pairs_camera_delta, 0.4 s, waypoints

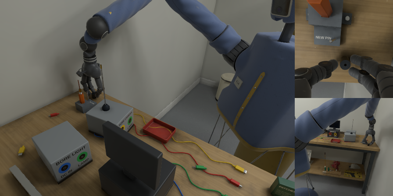R -287 -31 970, -7 82 57, -82 -38 44, 24, tips 0 -24 177, 15 23 178, -15 22 178. Base. Camera 552, 3 -84 -55

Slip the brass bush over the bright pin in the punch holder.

position x=-1 y=-5 z=-4 grip=+5 thumb thumb_x=+0 thumb_y=-2 thumb_z=+0 index index_x=+0 index_y=+2 index_z=+0 middle middle_x=+0 middle_y=+3 middle_z=+0 | base forward=+0 left=+0 turn_left=+0.0
